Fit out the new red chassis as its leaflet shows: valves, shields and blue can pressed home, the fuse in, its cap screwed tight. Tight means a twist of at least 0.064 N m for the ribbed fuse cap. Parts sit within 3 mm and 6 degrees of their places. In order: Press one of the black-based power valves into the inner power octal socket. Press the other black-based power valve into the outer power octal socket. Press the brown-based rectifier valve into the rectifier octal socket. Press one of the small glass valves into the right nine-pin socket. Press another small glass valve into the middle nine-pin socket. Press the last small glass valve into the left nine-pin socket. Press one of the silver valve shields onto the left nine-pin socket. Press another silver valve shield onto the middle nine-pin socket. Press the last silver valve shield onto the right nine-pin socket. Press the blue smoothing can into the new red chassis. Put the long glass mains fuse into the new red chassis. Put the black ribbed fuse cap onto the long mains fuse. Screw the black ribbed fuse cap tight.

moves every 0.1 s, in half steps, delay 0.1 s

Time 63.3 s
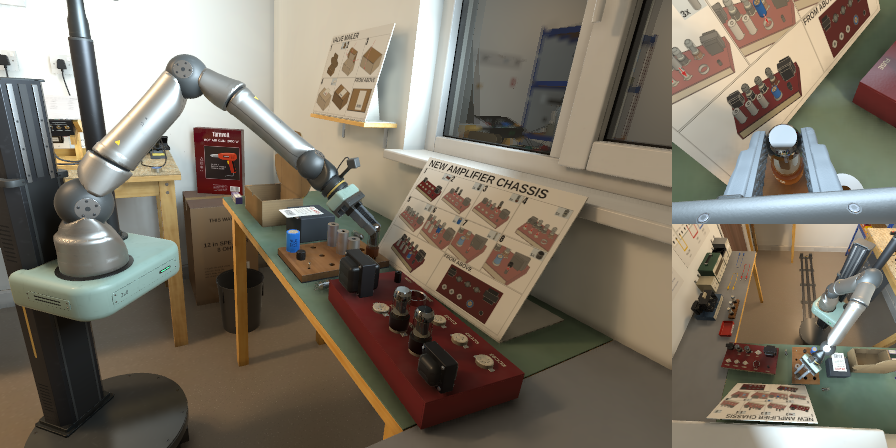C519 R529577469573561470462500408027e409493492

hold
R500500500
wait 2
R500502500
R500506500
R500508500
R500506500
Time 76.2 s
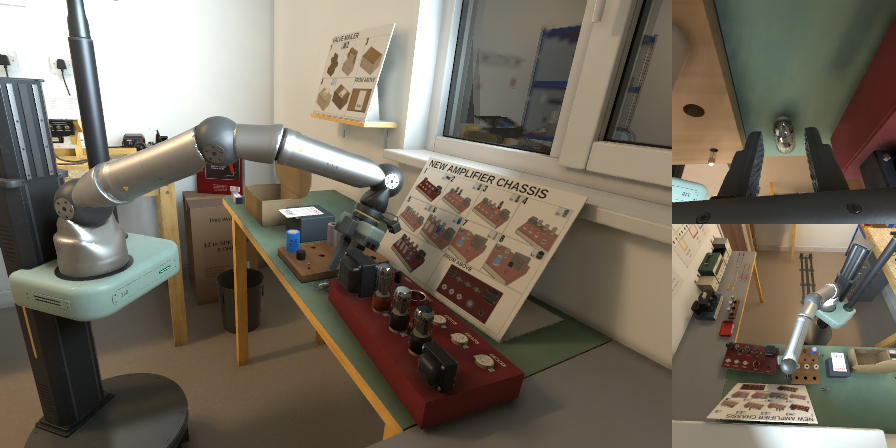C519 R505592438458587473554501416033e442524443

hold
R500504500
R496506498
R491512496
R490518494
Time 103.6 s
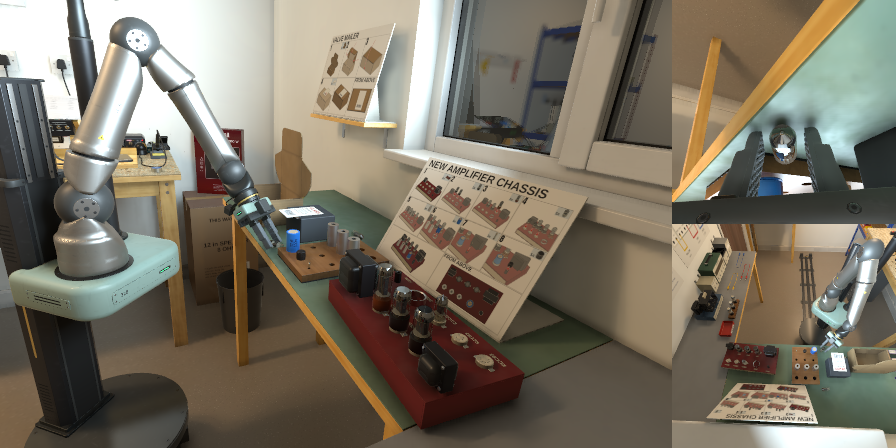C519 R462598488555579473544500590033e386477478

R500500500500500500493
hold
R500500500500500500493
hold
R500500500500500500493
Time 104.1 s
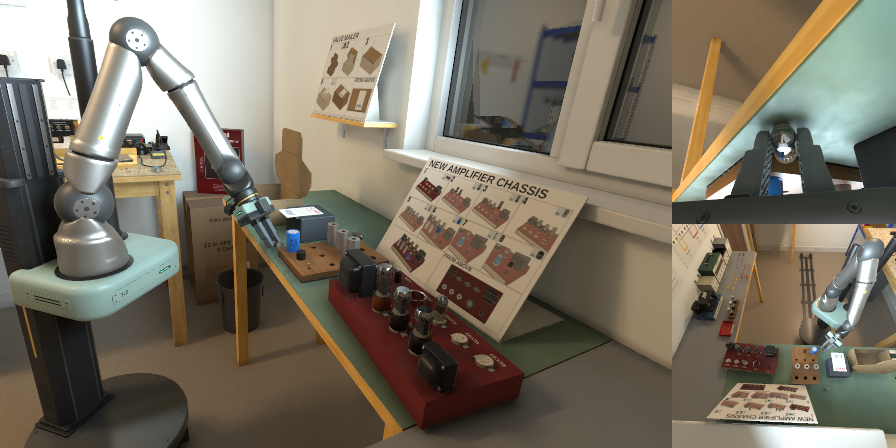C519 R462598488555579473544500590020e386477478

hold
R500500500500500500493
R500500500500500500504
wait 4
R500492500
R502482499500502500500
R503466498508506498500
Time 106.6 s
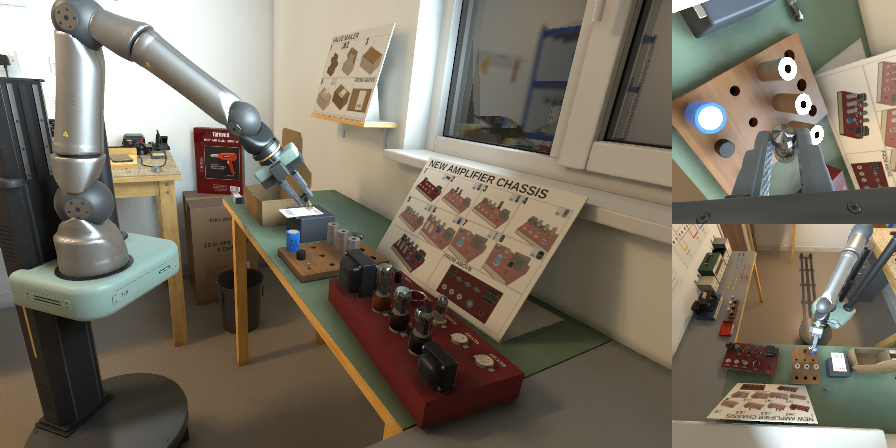C519 R487560469559577525580440495020e373471460

R546518464548526511500
R541528467548524514500
R537536472547524517500e576526499
R533546474545524518500
R529554478544522520500
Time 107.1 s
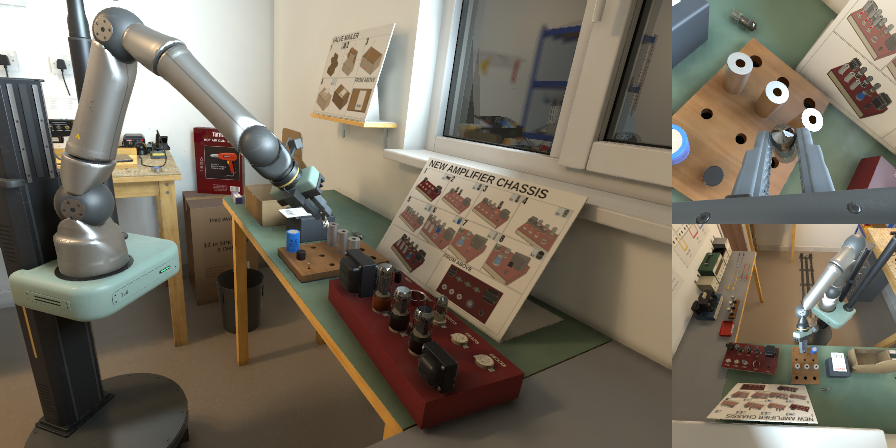C519 R498568460556569545581464453020e394477459

R525560479544520523500
R518562487540518521500
R511560491533516518500
R508548493521510513500
R503532498511504507500
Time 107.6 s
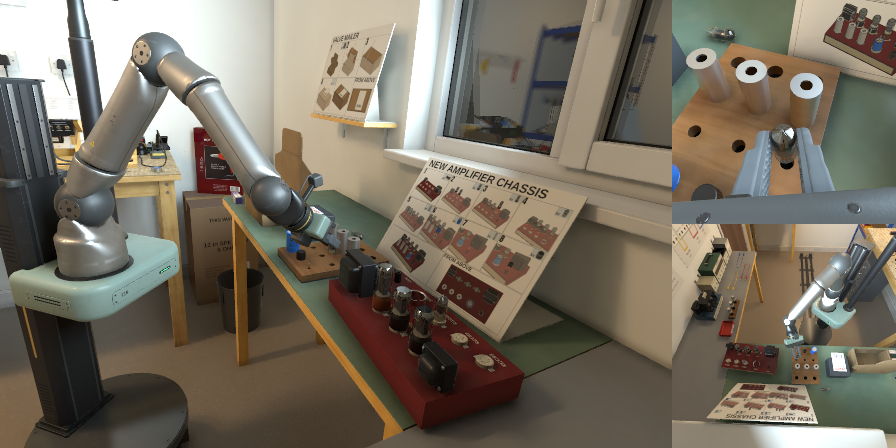C519 R503584456553562558575498434020e412488453

R500518500504502502500
hold
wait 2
R498500501
R498502501
R499506503
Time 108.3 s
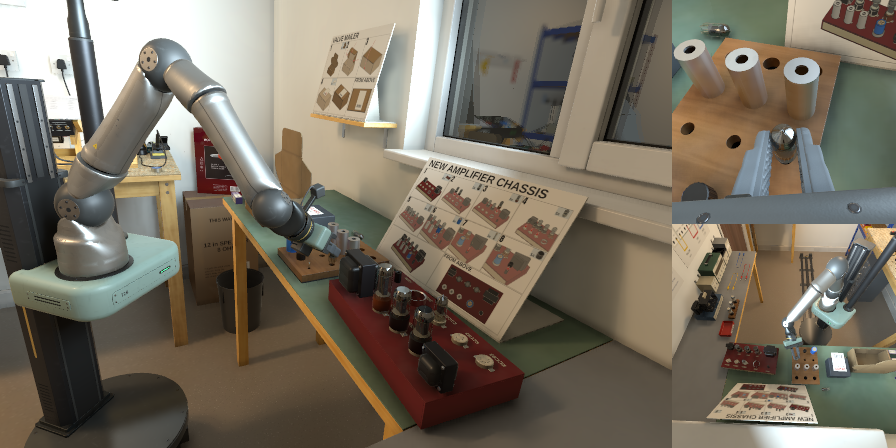C519 R503587456553561559575500433020e414489453

R498510501
R500508500
R500504500
R500502500
hold
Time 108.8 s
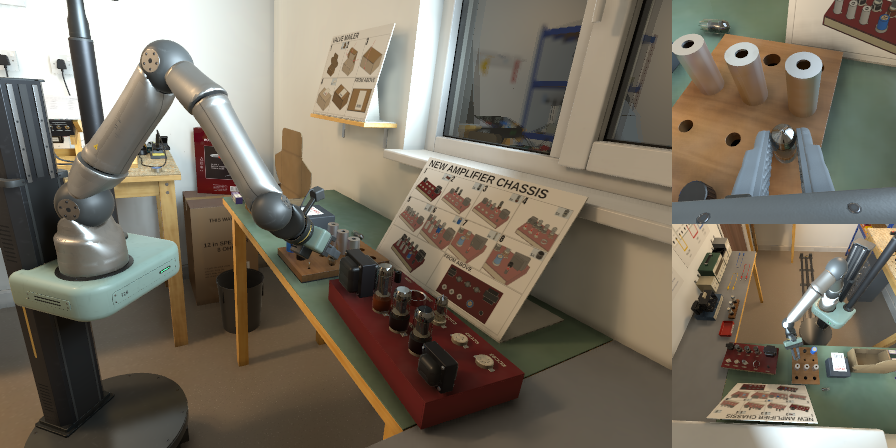C519 R503588457553561559575500433020e414489453

hold
hold
hold
R500502500
R498504501
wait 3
R501500502500500500513
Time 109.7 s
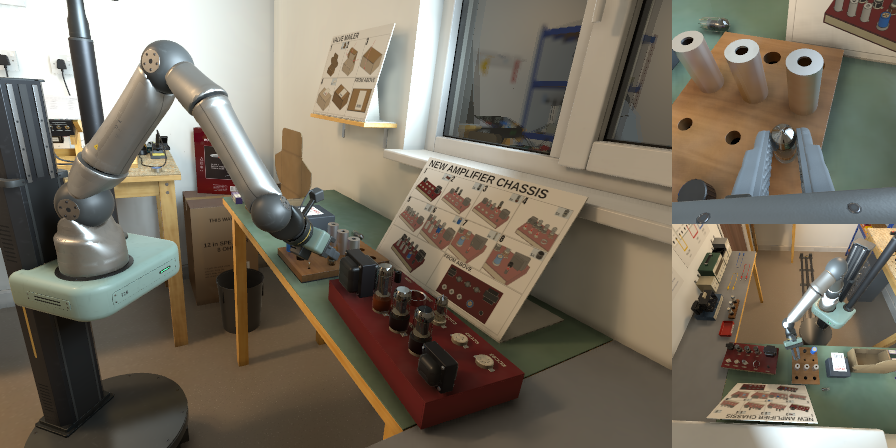C519 R502589457553561559575500433020e415490453

hold
hold
hold
R500500500499504503500
R500500500498510504500
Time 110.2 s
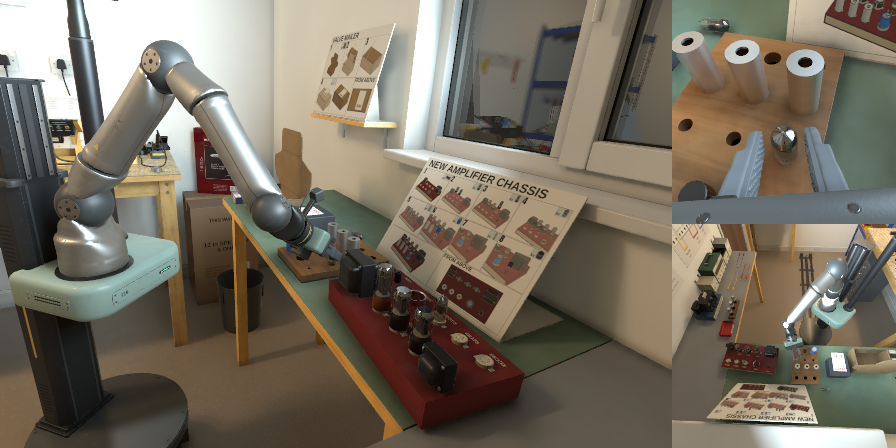C519 R503589457553561559574500433033e415490453

R500500500494518506500
R503500501492530510500
R503498501489538513500
R503498501489540513500
R502498499493536511500
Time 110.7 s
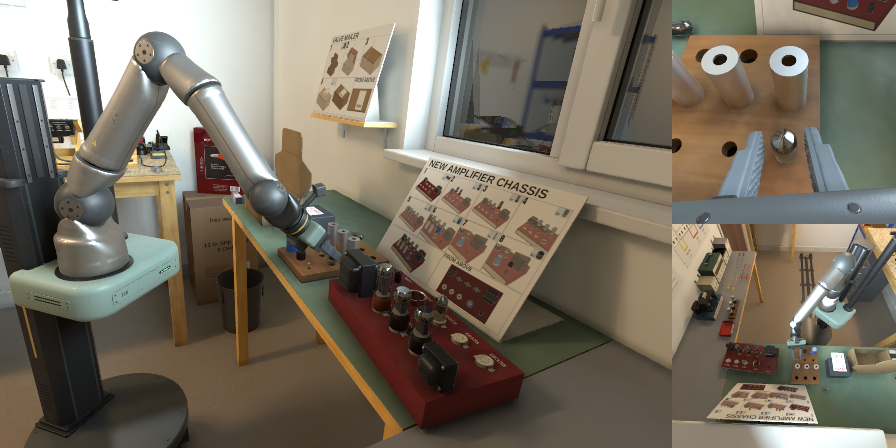C519 R503589457560571537552500414033e407484459

R502498499496524509500
R502500499496512505500
R500500500498506501500
R500500500500502500500
hold
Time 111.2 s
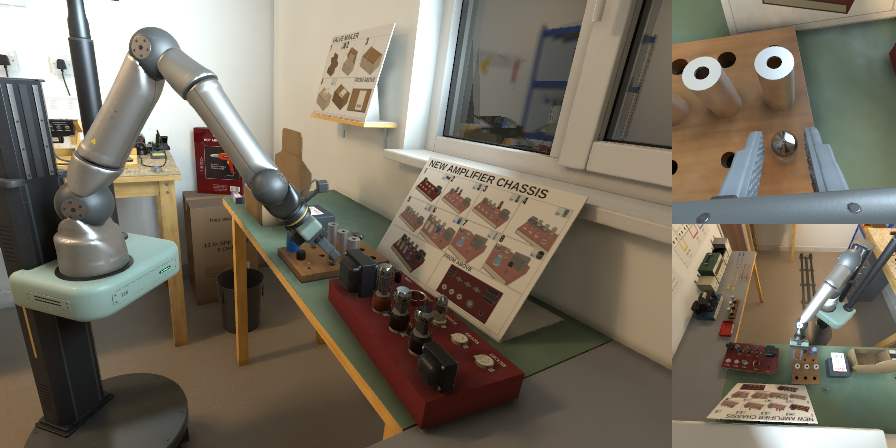C519 R503588457562574527540500408033e405483462

R500500500
hold
R500500500500498500500
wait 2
R500500500500498500467
hold
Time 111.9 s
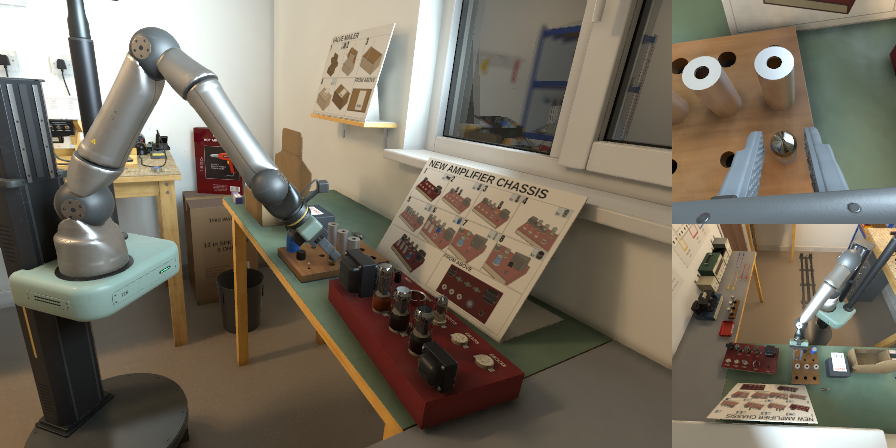C519 R503588457561574528541500409033e405483462

hold
hold
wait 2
R500494500
R502484499
R504466495
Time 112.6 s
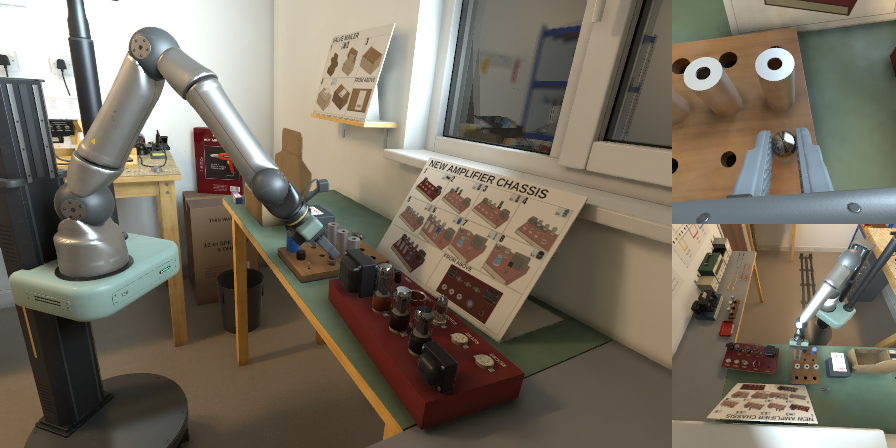C519 R504587457561574528542500409019e404483462

R507448489
R514434480
R520426470e482490506
R527424459
R533424453
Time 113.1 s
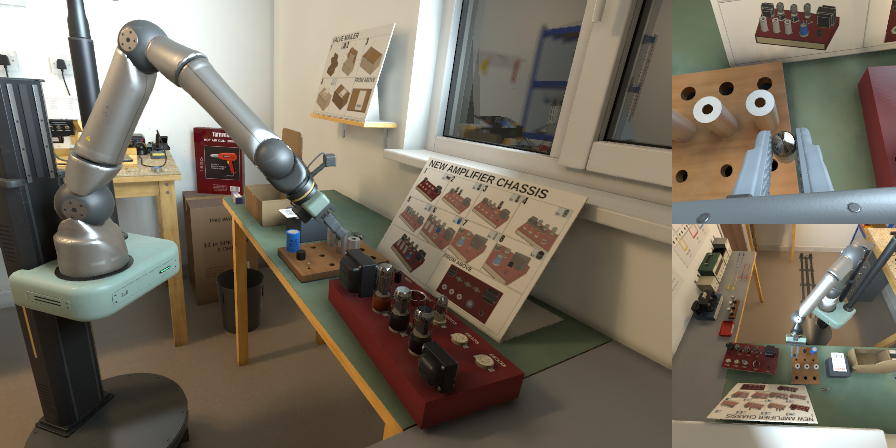C519 R507571451561574528542500409019e400480462

R539432440
R543440435500502500500
R547450431500504500500
R550456427500506500500
R551468421500510500500
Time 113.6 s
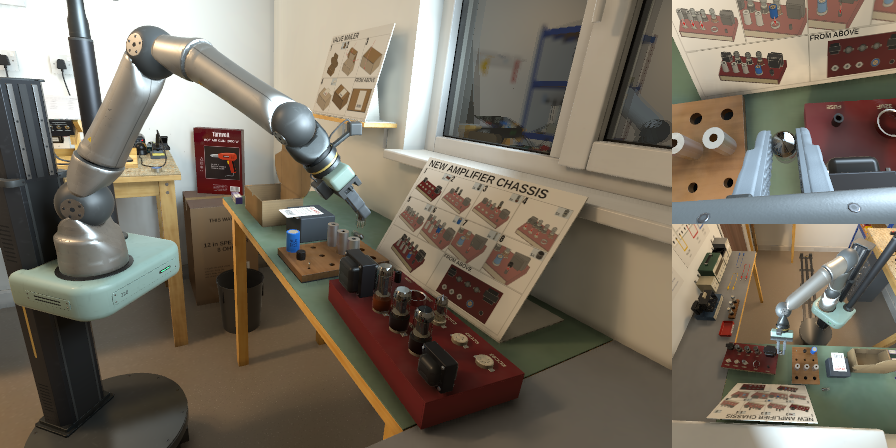C519 R520553431561575527539500408019e408484457

R551476421500514500500
R553484420500514500500
R554492418499516498500e557548471
R558502413499518498500
R559510415500518500500
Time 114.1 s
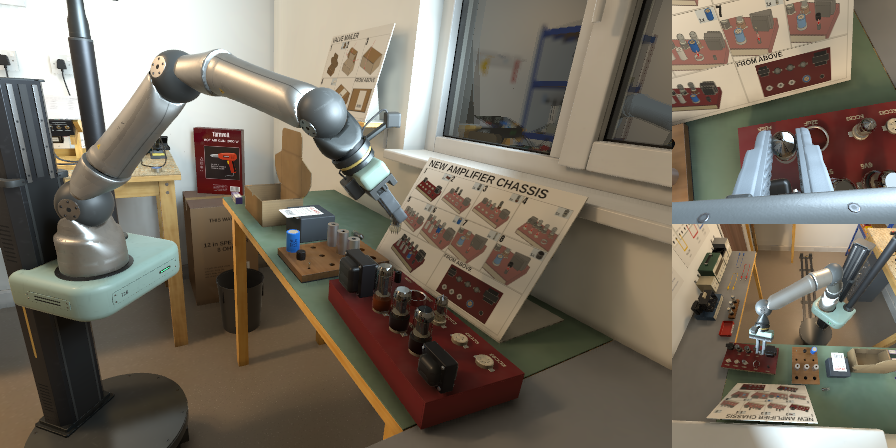C519 R533549411563575518528500404019e420494451

R557522411500516500500
R555530417499516498500
R551542421499518498500
R548550428500518496500
R542560436500516496500
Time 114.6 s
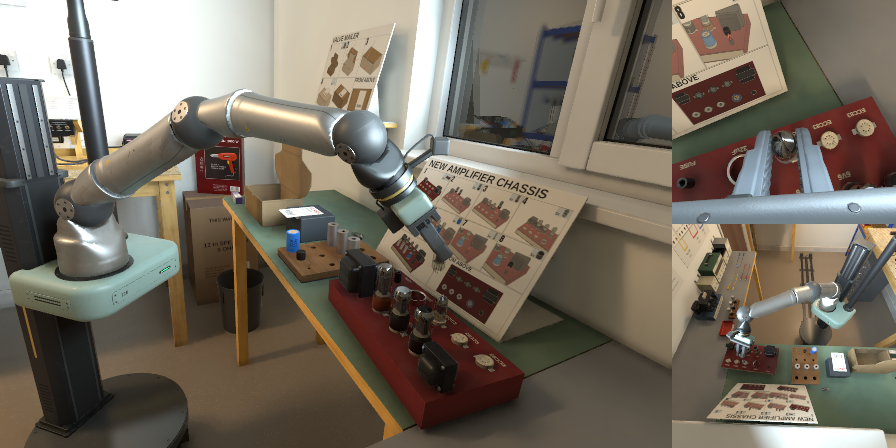C519 R548558388565576508511500401019e434514436

R532564449499516498500
R526566462499514498500
R519562473499510498500
R510544485502506499500
R502524496
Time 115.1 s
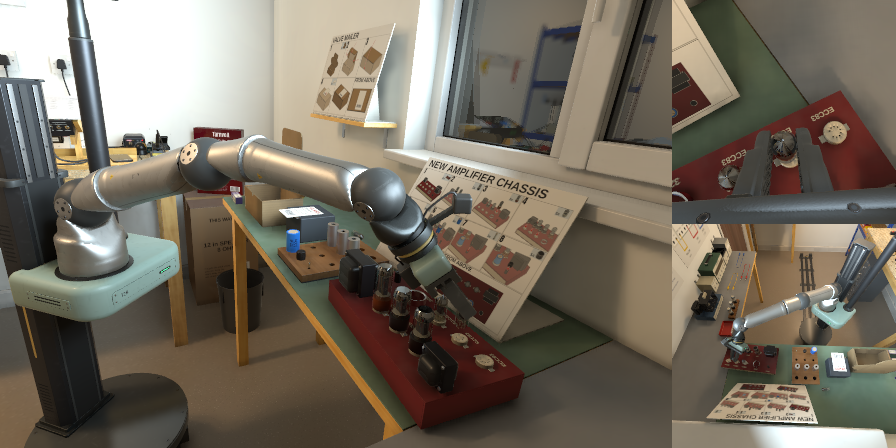C519 R556575376567574500499500400019e441532426

R500510500
hold
hold
hold
R499500498497500499500
R497502499
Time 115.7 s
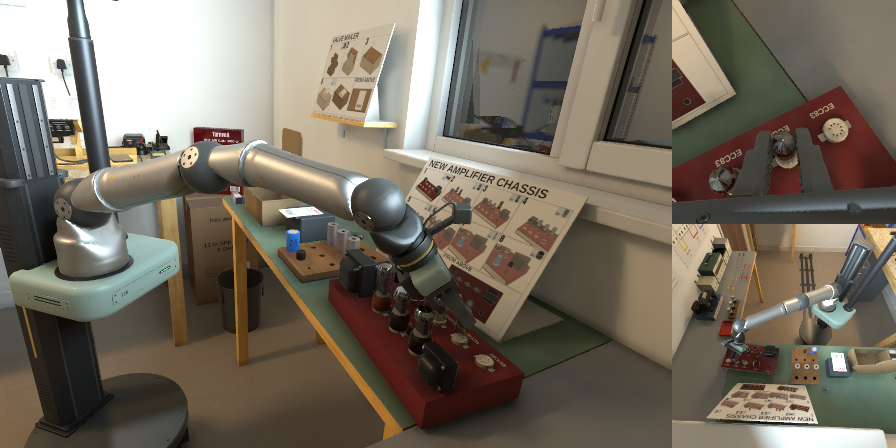C519 R556577376567574500499500400019e441533426

R498504501
R498506501
R499506498
R500504500
hold
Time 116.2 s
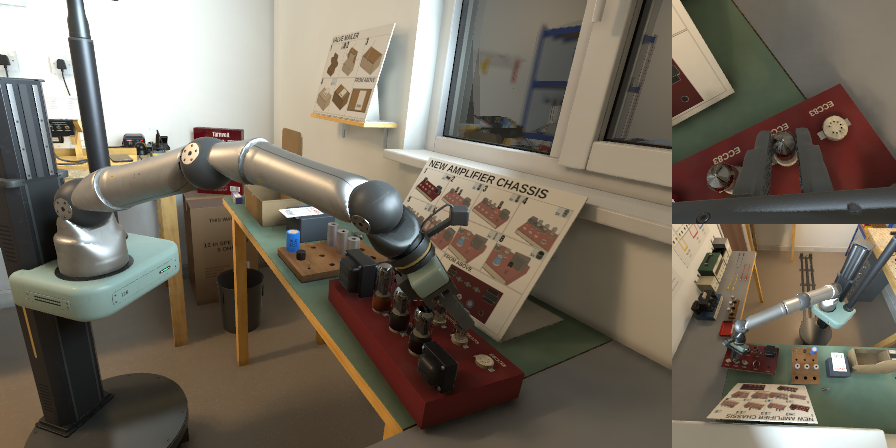C519 R555578376567574499499499400019e441532427

R500506500
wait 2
R502504499
R502504499503500501500
R503504501
R501502502500498500500
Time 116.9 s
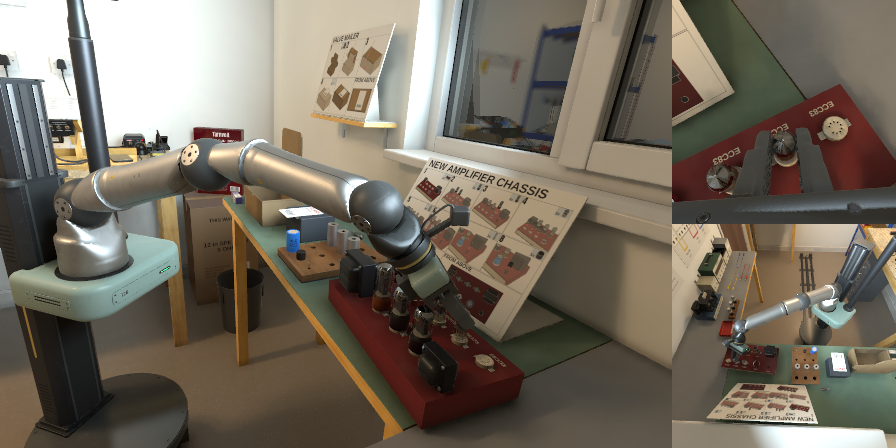C519 R556578376567574499499500400019e441533427

R498498501500500500500
R497500499500504500500
R500500500
R501500497
R501500497500496500500
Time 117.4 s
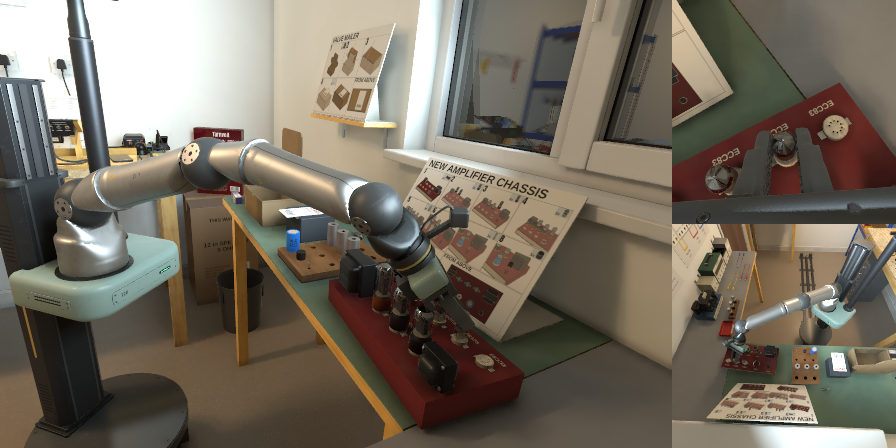C519 R556578376567574498498500400019e441532427

R502500499
hold
R501502502500502500500
hold
hold
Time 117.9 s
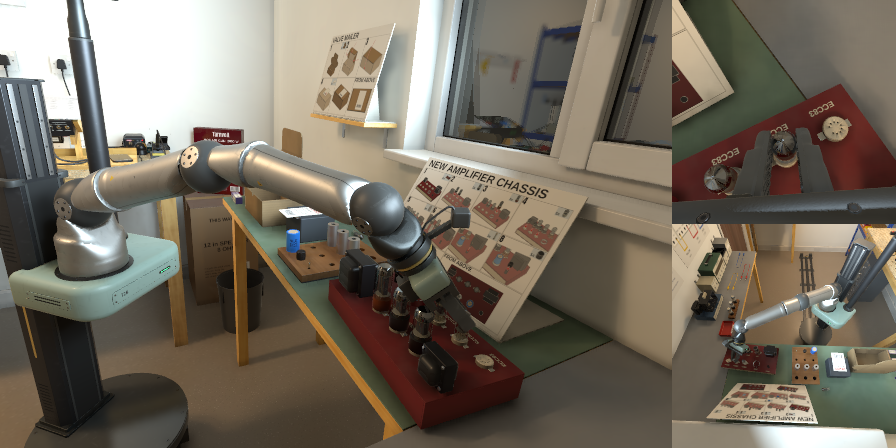C519 R556578376567574499499500400019e441533426

R500502500
hold
hold
hold
R500504500
R500510500
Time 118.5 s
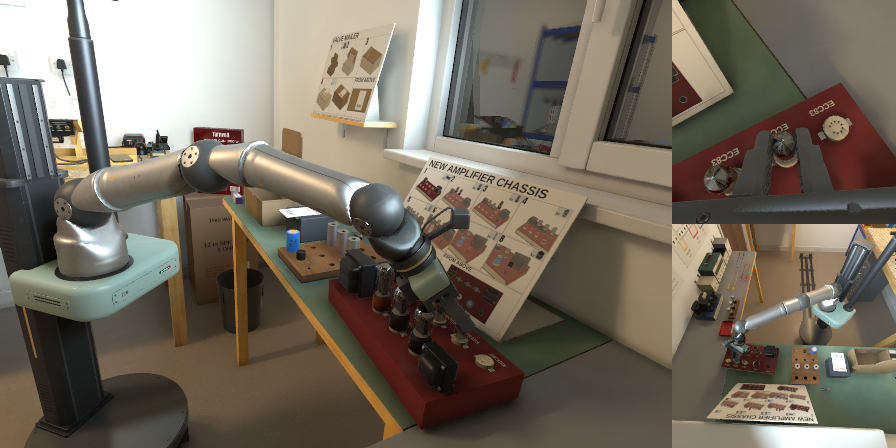C519 R556579376567574499499500400019e441533426

R500516500
R500526500e507508508
R500530500
R500534500
hold
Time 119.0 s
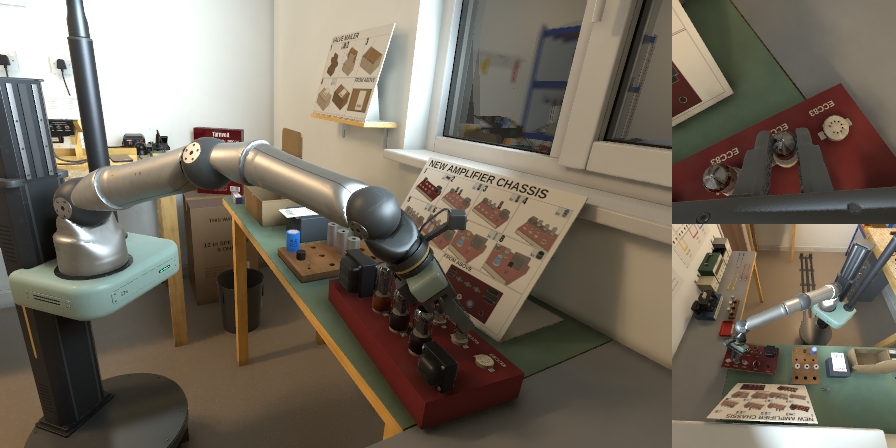C519 R556579376569573499499500400019e441532428

R500528500
R500520500
R500510500
R500502500
R500496500
R500494500
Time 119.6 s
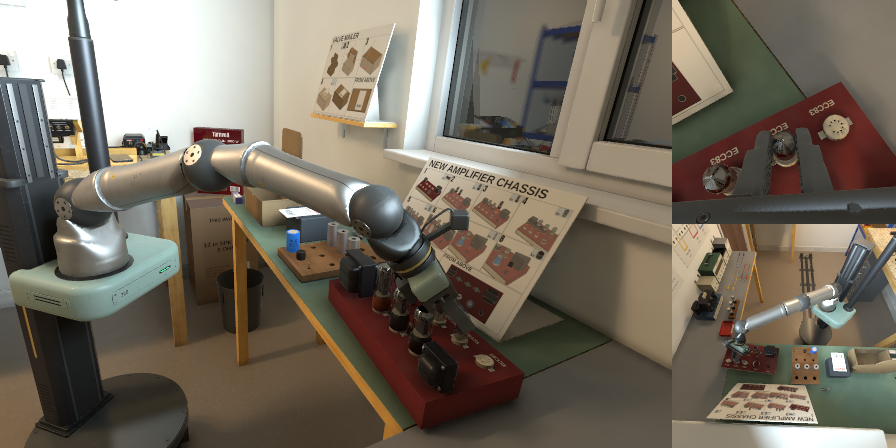C519 R556579376567574499499500400019e441533427

hold
hold
R500494500502500499510
hold
hold
hold
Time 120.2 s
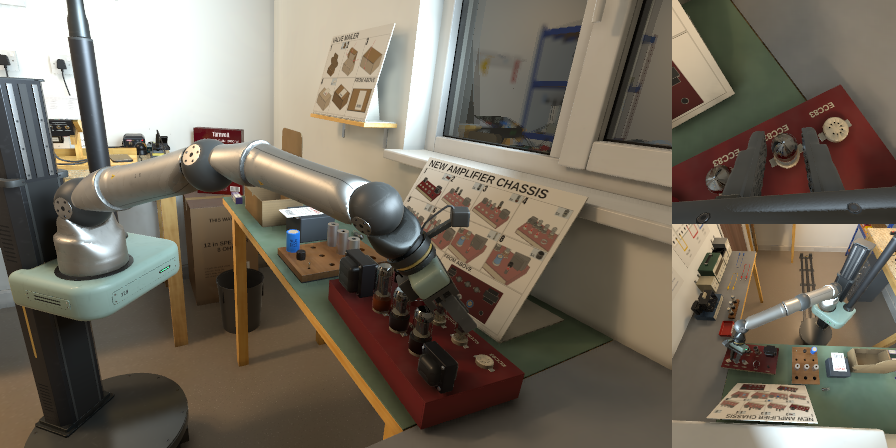C519 R556578376568574500499501400029e441533427

R496498500
R491492501
R484480505501500502500
R478464510502502503500
R477450525504506507500
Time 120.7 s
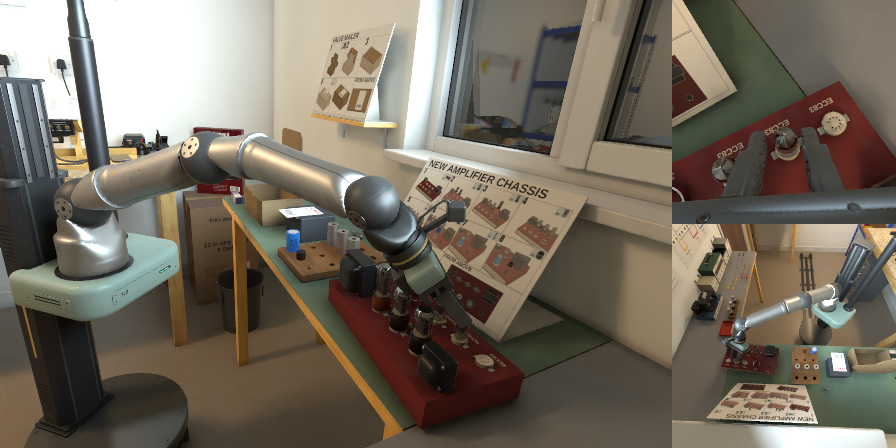C519 R553575376567574500498501400029e440530428

R480442542508510509500
R483442558510512513504
R483444575511514515500
R484450584511514515500
R482458587511514515500
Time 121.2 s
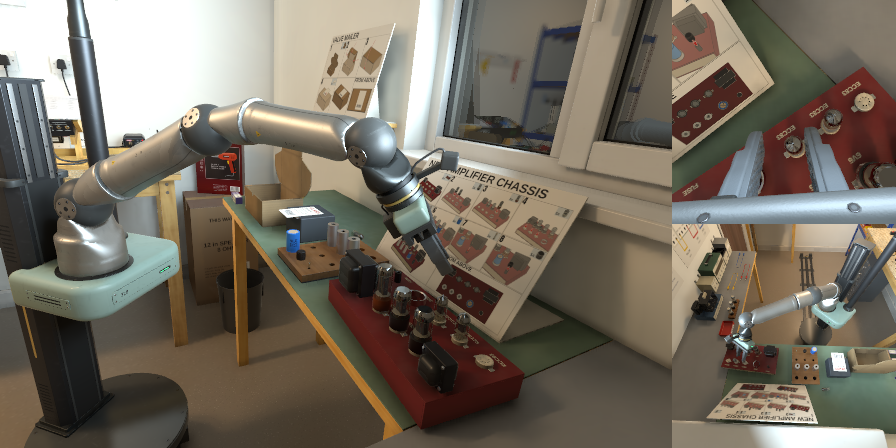C519 R548560392559581500487509401033e438518439

R481468590509514516500e492476565
R480474597508514514500
R480480600508514514500
R479484598508514514500
R481490602508516514500
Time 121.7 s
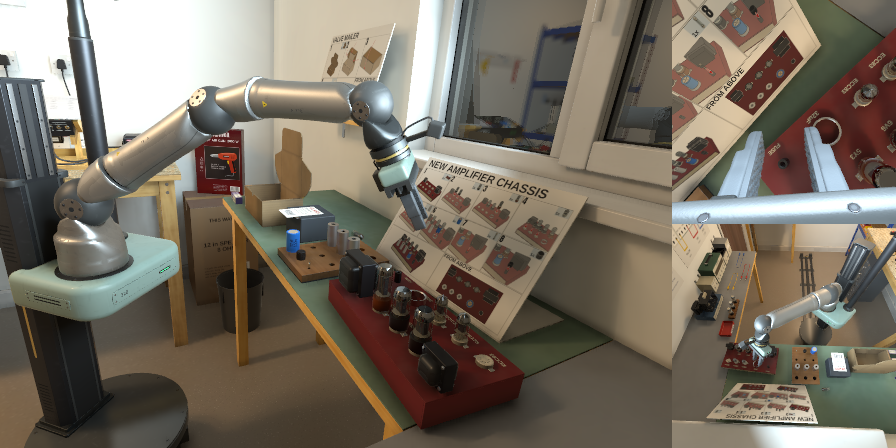C519 R542552418548588499472515405033e434510457

R477496604508516514500
R477500606508514514500e486494564
R478504605508514514500
R479510607506516515500
R477514606505516513500
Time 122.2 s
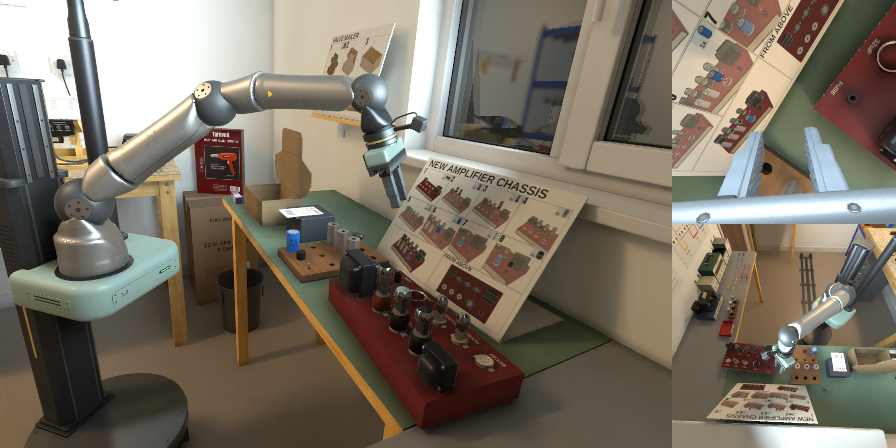C519 R537551447536593500456517412033e430506474

R478520605505516513500
R479522603505516513500
R481528602504516514500
R478534601504516514500e499526549
R479540595505516513500e499528547
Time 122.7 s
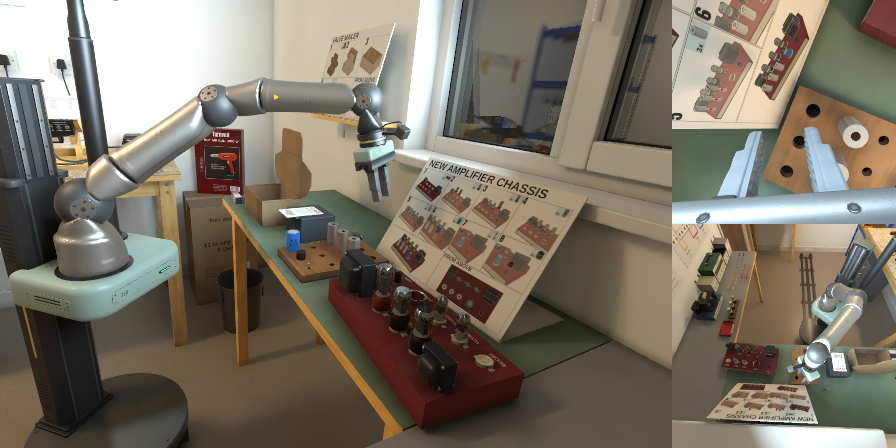C519 R531558476524597499441514421033e428508488

R480542588505516513500
R481548583504516514500
R484558584503516512500
R484566579503516512500
R484572572502516515500
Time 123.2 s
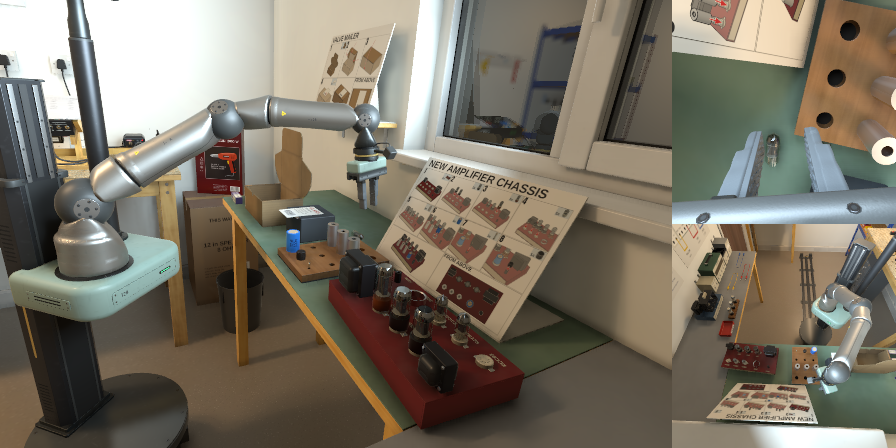C519 R525573503510599500426507433033e429519501

R486576559501516513500
R488576547502514511500
R491562533501510509500
R496542516501508506500
R499522505
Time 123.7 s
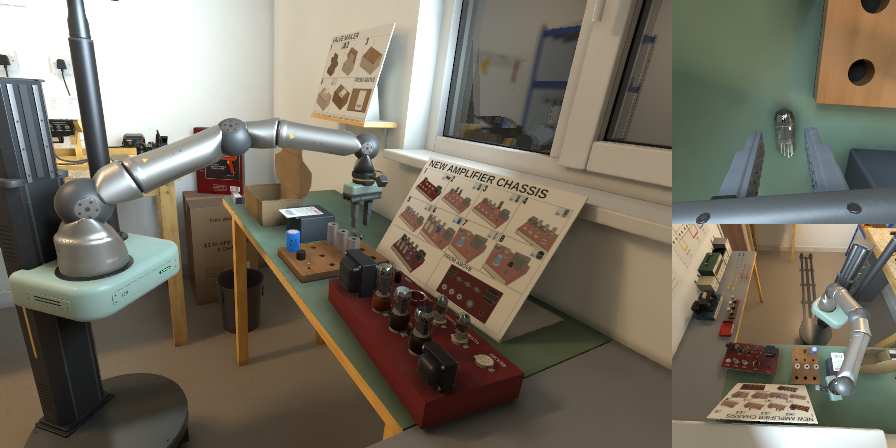C519 R522591514500600500419500442033e432529505

hold
R500502500
hold
hold
R500504500
R500508500e500508507
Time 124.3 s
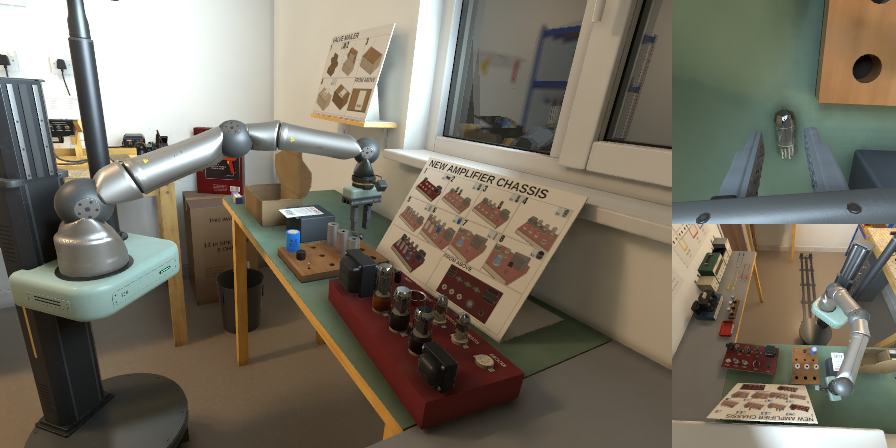C519 R522592514500600500418500443033e432530505

R499516498
R499522498
R499524498501502502500
R500524500
R500518500500500500500
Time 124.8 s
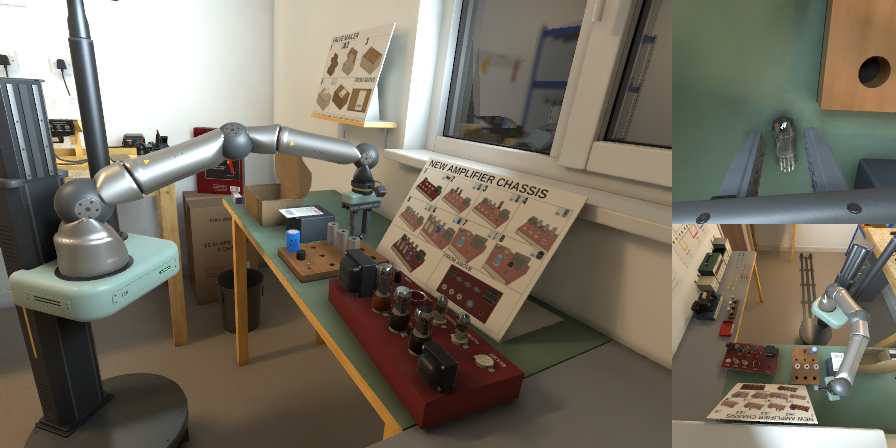C519 R522597514499600501418500443033e432532507

R500510500
R500504500
hold
hold
R500500500500500500493
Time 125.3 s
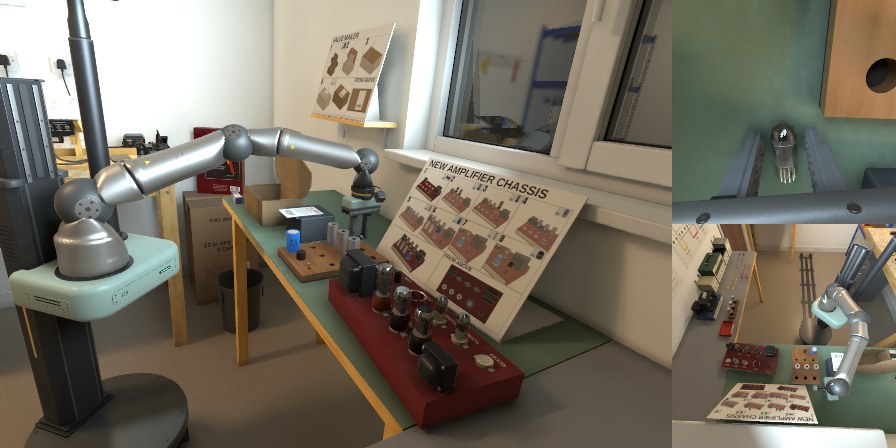C519 R522600514499600501418500443033e432533507

hold
R500500500500500500493
hold
R500500500500500500493
hold
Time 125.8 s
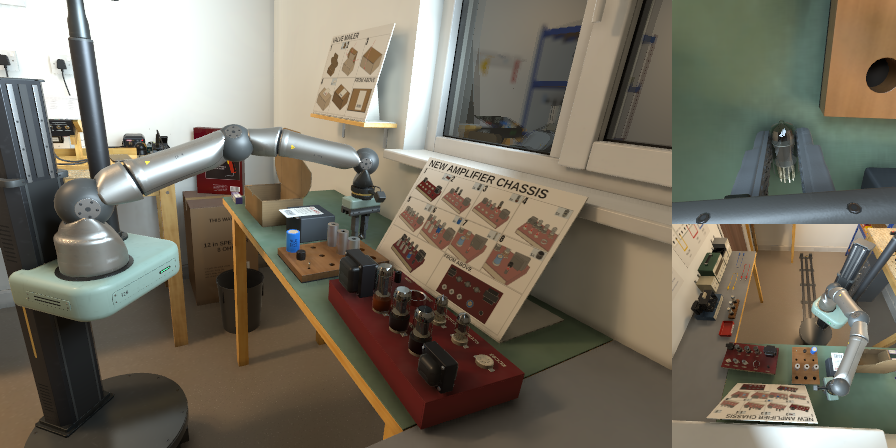C519 R522600514499600501418500443020e432533507

R500500500500500500493
R500500500500500500504
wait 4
R500494500
R499484498
R494466497500506500500
R485448495500512500500
R472430491500522500500
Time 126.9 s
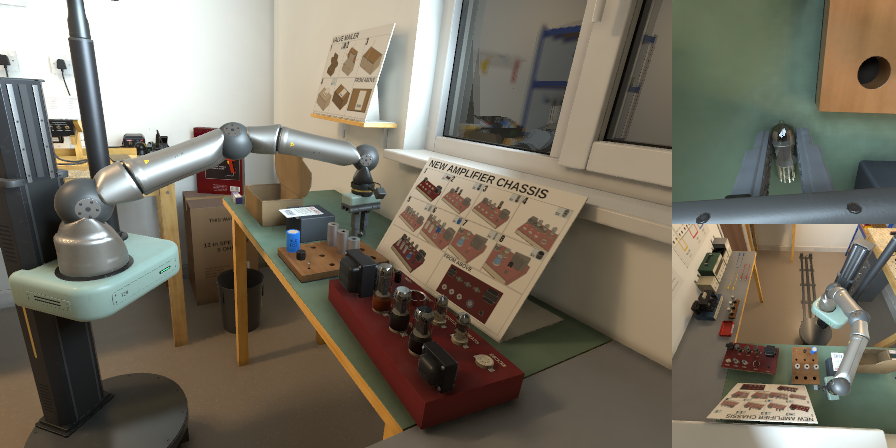C519 R521596514499600501417500445020e432530507

R460418487500530500500
R449412481498536501500e449438516
R442414476498538501500e442438515
R436422475500538500500e437436511
R433428472500538500500e435440508
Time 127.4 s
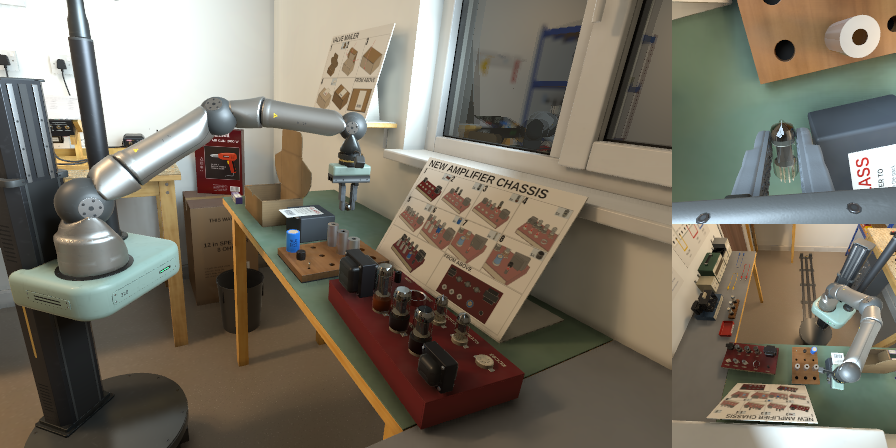C519 R509574510500600501404500471020e419514510

R428438472498540501500e432444507
R422446469498542501500e428448507
R418458467499542503500
R414472464499542503500
R416494463498542501500
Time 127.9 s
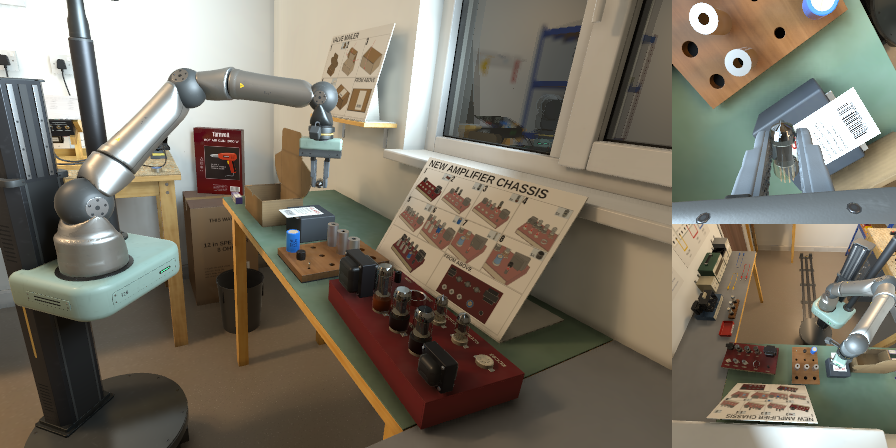C519 R489558501500600501400500510020e399498511

R416512463498540501500e424472509
R422534465498532501500e435482512
R431554469498520501500e449490511
R446574476500510500500
R461586481
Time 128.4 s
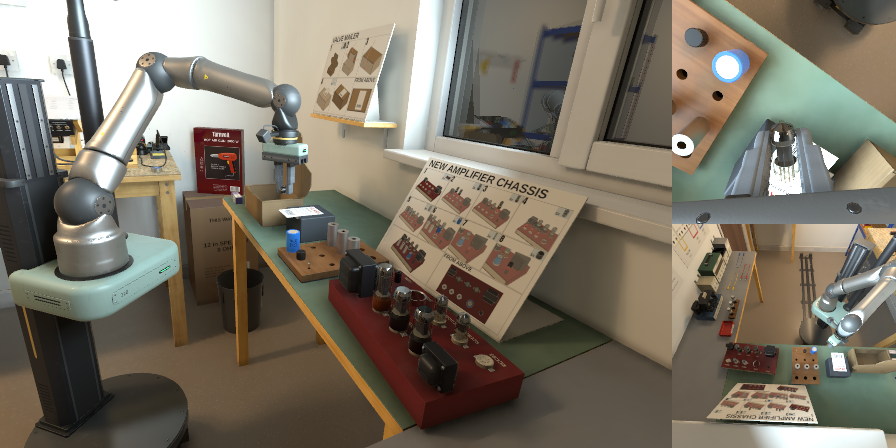C519 R467563492500600501409500541020e380491513

R476596486
R486600492
R496594498e530530524
R502582499
R502562499
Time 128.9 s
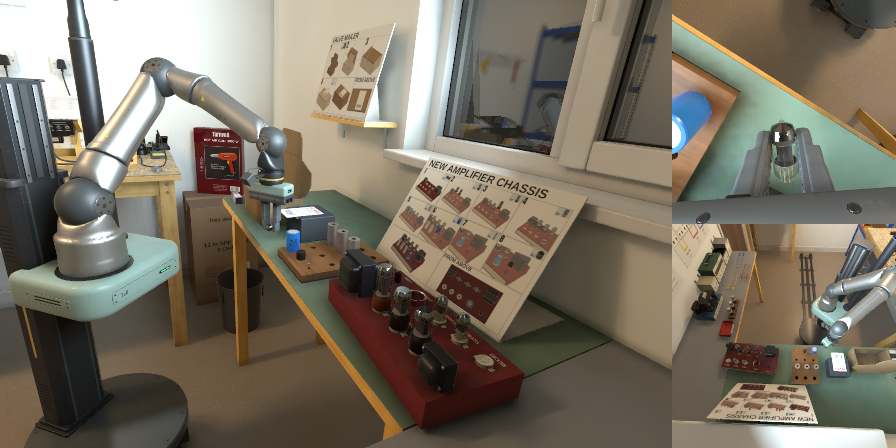C519 R460589488500600501409499542020e383495517

R502540499
R501522502
R500510500
hold
hold
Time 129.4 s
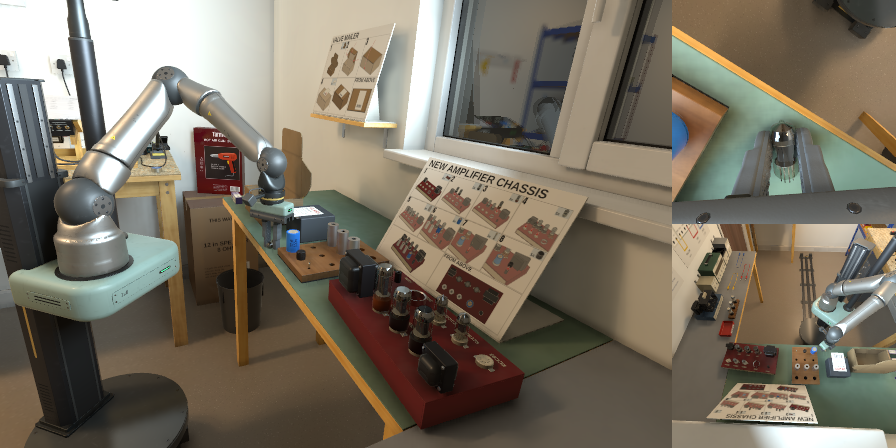C519 R461600488500600501409500542020e387498519

R500500500498500501513
hold
hold
hold
R500498500503500498500
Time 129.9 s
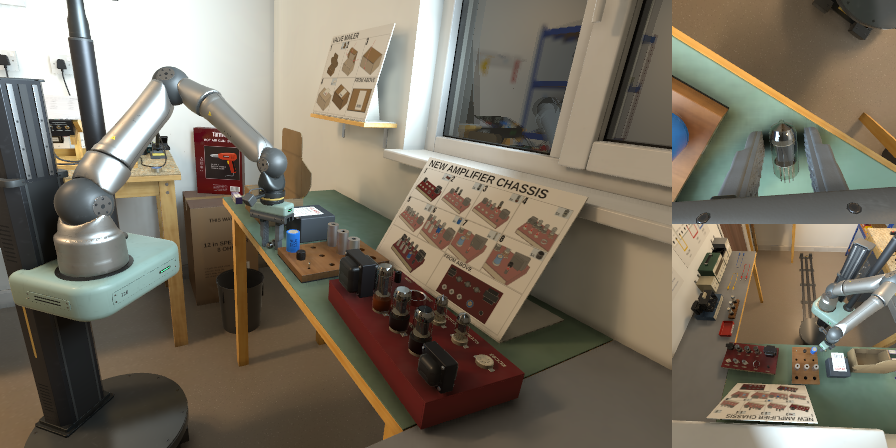C519 R461600488500600500409500542033e387499520

R500496500510500494500
R500490500522500490500
R500486500535500484500
R498486497546500480500e508442410
R497490495550500478500e519452406
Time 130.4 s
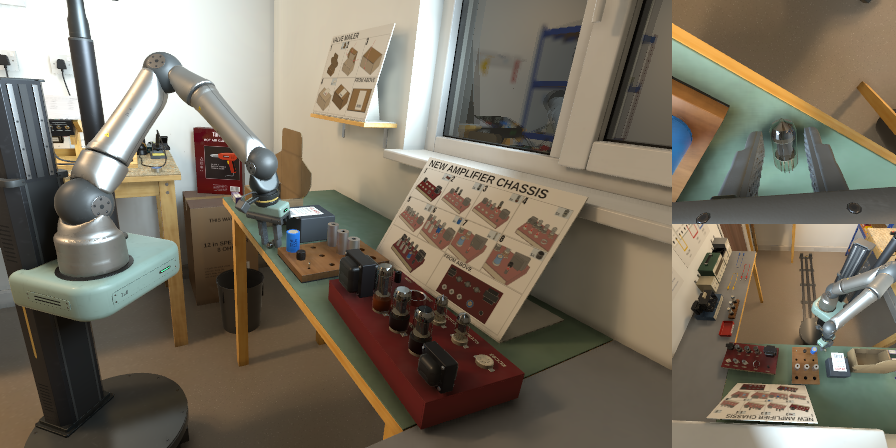C519 R460598488510597521409500542033e387491510

R498492497551500477500e529466411
R497494495550500478500e540486430
R498498497544500481500
R501502502535500484500
R503506505522500490500
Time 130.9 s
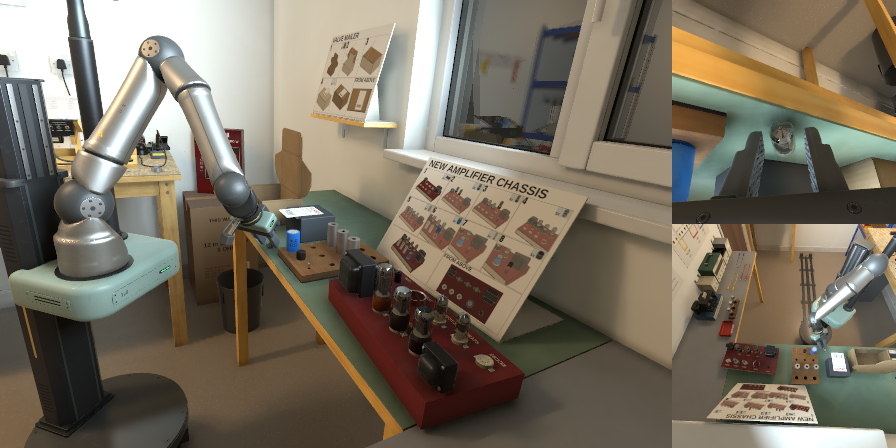C519 R460596487527575561409499542033e396484489

R502508508509500495500
R503508505
hold
hold
hold
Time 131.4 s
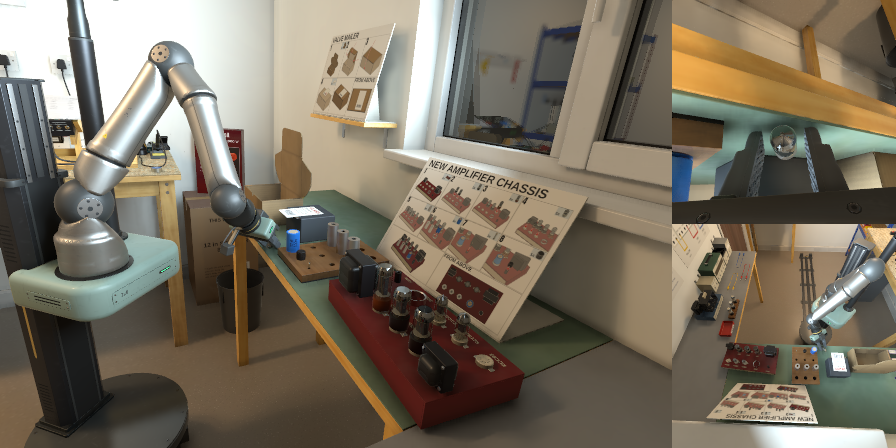C519 R460598488530570565409500542033e401486488

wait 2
R500498500
R500498500500500500493
hold
R500500500500502500493
hold
R500500500500500500493
